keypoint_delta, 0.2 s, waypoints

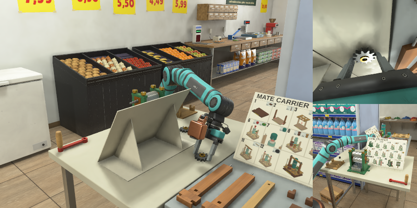R 194 564 1019, -36 88 -31, 65 0 -76, 65. Base. Camera 1401, 0 31 95, 100 0 0

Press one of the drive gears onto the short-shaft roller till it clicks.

R500490500506500493493500508 B500500500
